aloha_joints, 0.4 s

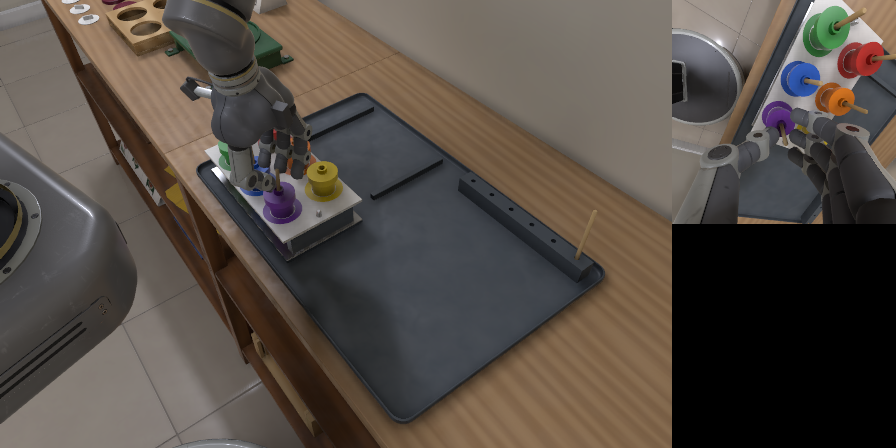R joints 6 37 20 136 -102 14 94, 455 87 144, 18 3 -98, 97 16 18, 12, tips 0 -19 176, 30 17 178, 0 17 178, -30 17 178. Torso joints 935. Camera 50 -412 690, 50 47 -73, 63 -77 -6
[0.111, 0.638, 0.353, 2.378, -1.780, 0.246, 1.636, 0.08, 0.000, -0.019, 0.176, 0.030, 0.017, 0.178, 0.000, 0.017, 0.178, -0.030, 0.017, 0.178, 0.935]

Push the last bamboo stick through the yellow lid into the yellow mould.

[0.151, 0.568, 0.391, 2.390, -1.491, 0.246, 1.346, 0.10, 0.000, -0.020, 0.176, 0.030, 0.018, 0.178, 0.000, 0.019, 0.178, -0.030, 0.018, 0.178, 0.935]
